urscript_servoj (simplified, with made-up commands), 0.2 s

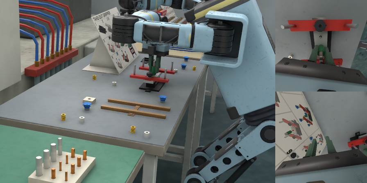R joints 132 40 -100 96 -81 87 -26, 541 -207 133, -1 0 -100, -99 17 1, 30. L joints 121 10 -93 116 89 -87 0, 351 -19 77, 0 0 -100, -96 27 0, 21. Torso joints 368. Base. Camera -25 1723 581, 23 -92 -32, -96 -27 6
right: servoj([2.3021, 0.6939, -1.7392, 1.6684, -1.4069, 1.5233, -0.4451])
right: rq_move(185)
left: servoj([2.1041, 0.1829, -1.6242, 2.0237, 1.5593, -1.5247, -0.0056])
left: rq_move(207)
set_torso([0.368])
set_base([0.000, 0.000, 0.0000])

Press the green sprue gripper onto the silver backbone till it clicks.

left: servoj([2.1036, 0.1838, -1.6237, 2.0248, 1.5586, -1.5243, -0.0051])
left: rq_move(232)
set_base([0.000, 0.000, -0.0001])
